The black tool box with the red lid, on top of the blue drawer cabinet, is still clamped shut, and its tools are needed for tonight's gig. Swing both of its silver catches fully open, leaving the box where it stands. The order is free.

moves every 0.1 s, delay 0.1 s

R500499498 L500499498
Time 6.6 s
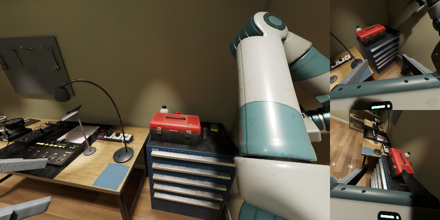C524 R581564346429549551542471586128e563486338 L430564293560554559572497430128e349595224

R499500500503498497500e497494495
R497502503508495492500e495484485
R494504508515491485500e490479480
R491506511521486479500e483481481
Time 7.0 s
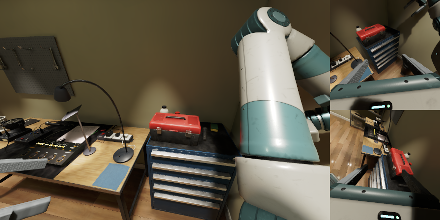C524 R581565347430550551540467586128e563484336 L430564293560554559572497430128e348595224

R489507514524483474500e477485486
R488508516526481472500 L500500499
R488508516526480471500
R488508516525480471500
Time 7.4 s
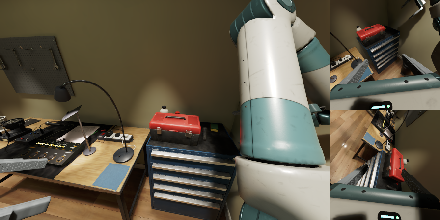C524 R578567352435554552513440579128e557479331 L430564293560554559572497430128e349595224

R489508515525479471500e471493494
R488508515524479471495e471494494
R488508515523478471500e471495495
R489508516522477470496e470497497
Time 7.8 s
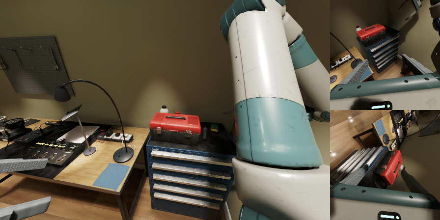C524 R574570357441560554473422557123e549476329 L430564293560554559572497430128e349595224

R489509516522476470500e469499498 L500499499
R489509516521476470496e469501498
R489509516521476470500
R489508515520475470497
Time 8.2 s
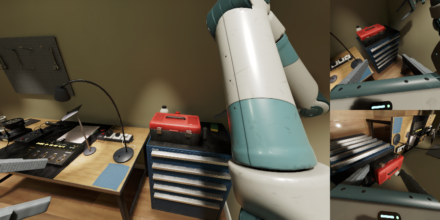C524 R570574364449566555432430521115e540475328 L430564293560554559572497430128e349595224

R488508515519474470500
R489508515518474470496
R489508516517473470500e465507501
R489508516516473470496
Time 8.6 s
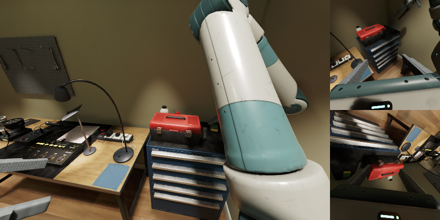C524 R566576368455571555412453489108e530477328 L430563293560554559572497430128e349595224

R489508516515472470500
R489508516515472470497
R489508516514472470500
R489508515513471470496
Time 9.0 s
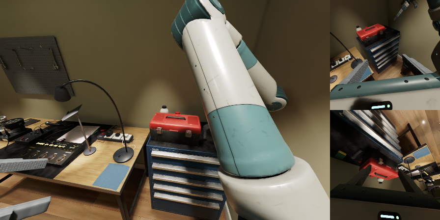C524 R563579374463575555411489456101e519480329 L430564293560554559572497430128e349595224

R489507515512471471500e464516501
R489508515511470471496e464517500
R489508516510470471500
R489508516510469470496
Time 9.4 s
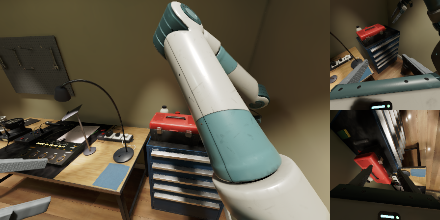C524 R559582380472579554437527427093e508485330 L430564293560554559572497430128e349595224

R490508516509469470500
R489508516508469471497
R489508516507469471500
R489508516506468471496e466526498
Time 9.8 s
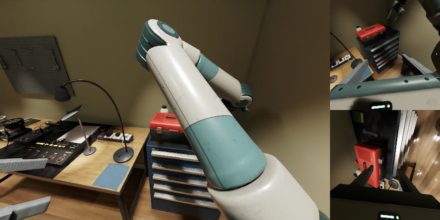C524 R555585385479582553473548416086e496492330 L430563293560554559572497430128e349595224

R490508515505468471500
R490507515505468471496
R490507516504468471500
R489507516503467471497
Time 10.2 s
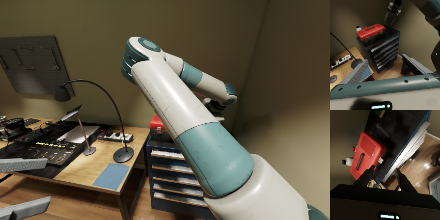C524 R551588391489585552527553420078e485501329 L430563293560554559572497430128e349595224

R489508516501467472500
R489508516501467472500e474529496
R490508516500467472500e476528496
R490508516499466472500e477528495
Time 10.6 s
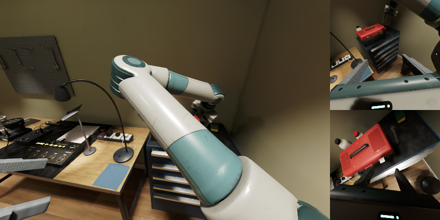C524 R548591396497586550569538439075e476511329 L430564293560554559572497430128e349595224

R490507514498468474500
R491507513498471476500
R493505511498476480500
R494504509498480484500
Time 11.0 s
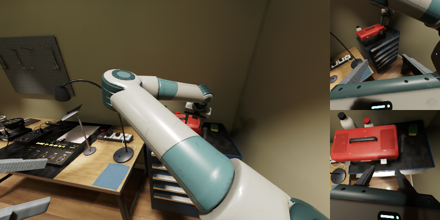C524 R545593401505587549592515464075e469519327 L430564293560554559572497430128e349595224

R497502506498486489500
hold
hold
hold
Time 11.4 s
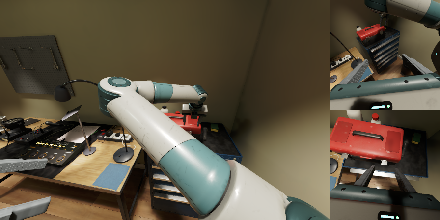C524 R543594404509587548598500482075e466524326 L430564293560554559572497430128e349595224

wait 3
R502500499
hold
hold
R502499499
hold
hold
R502512504501501500493
R501525509502501500485
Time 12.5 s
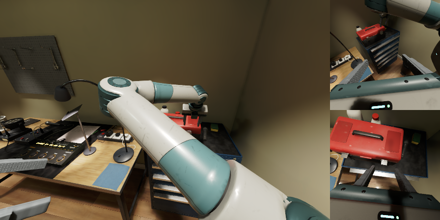C524 R543594404509587548598500483073e466524326 L430564293560554559572497430128e349595224

R501538514503501500500e497528512
R501543517504501500492e498531513
R502546519504502500500e500535515
R503545519504502500500e499538514
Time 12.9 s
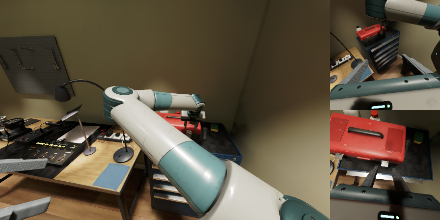C524 R543606408510586550598500481052e466531330 L430564293560554559572497430128e349595224

R503539518504502500500e501535513
R503531515e502529511
R503522511503501499500e500521506
R503514507
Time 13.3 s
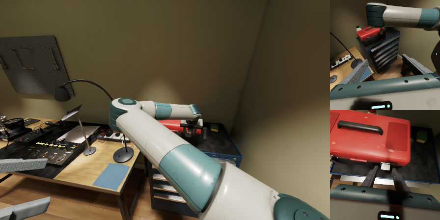C524 R544619414511584553598500479052e467542334 L430564293560554559572497430128e349595224

R502507504
hold
hold
R501499500500500501478
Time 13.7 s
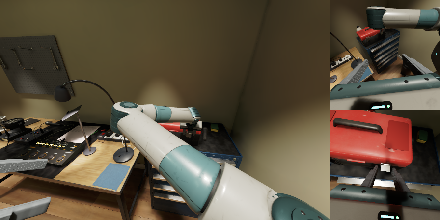C524 R544621416512583554598500479052e467545335 L430564293560554559572497430128e349595224

hold
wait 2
R501500499
R500502496
R499504492
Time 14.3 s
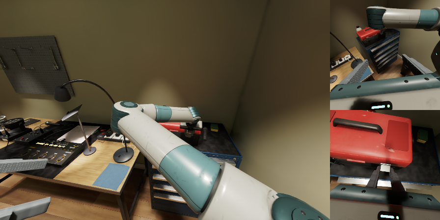C524 R544621416511583554598500479034e467545336 L430564293560554559572497430128e349595224

R498508488500500500500
R498512484
R498516483
R498520483
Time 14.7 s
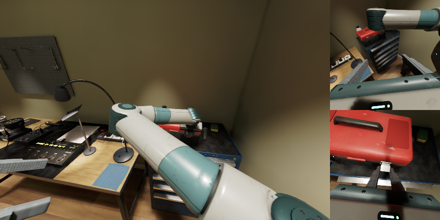C524 R543623413512582555598500479034e465547334 L430564293560554559572497430128e349595224

R498524487499500501506
R499526490
R500527495e500518502
R501526498e502515504
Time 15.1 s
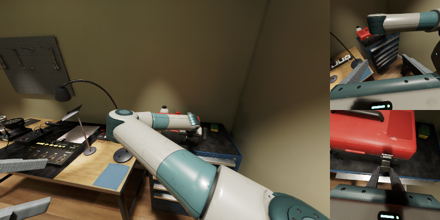C524 R543629409512582555598500479034e463552333 L430564293560554559572497430128e349595224

R501522500
R502516500
R502511499
hold
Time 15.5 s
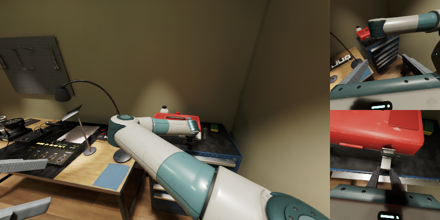C524 R542636409512582556598500479034e463557333 L430564293560554559572497430128e349595224

hold
hold
hold
hold
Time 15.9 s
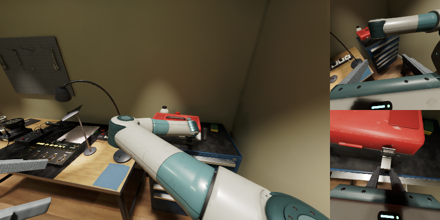C524 R543636409512582556598500479034e463558333 L430564293560554559572497430128e349596224

Re501511501
Re496527496
Re496542494
Re496550492
Re498555491
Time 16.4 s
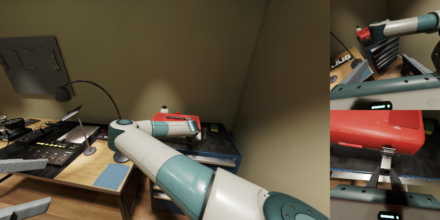C524 R542636409512582555598500479034e462563332 L430564293560554559572497430128e349595224

Re501556491
Re505556492
Re508556492
Re511556492
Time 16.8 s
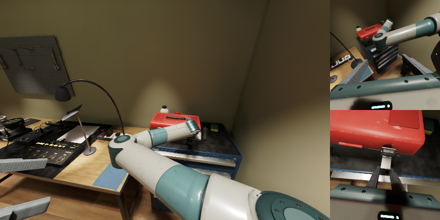C524 R542636409512583555598500479034e462579329 L430564293560554559572497430128e349595224

Re514556492
R502505500e517555493
Re520554493
Re524553494
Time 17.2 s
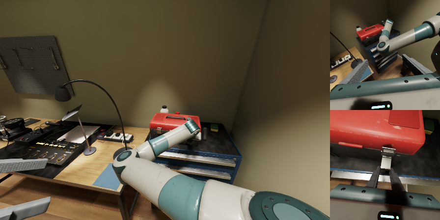C524 R542636409512583555598500479034e465597327 L430564293560554559572497430128e349595224

Re526551494
Re529550494
Re532548495
Re535547495
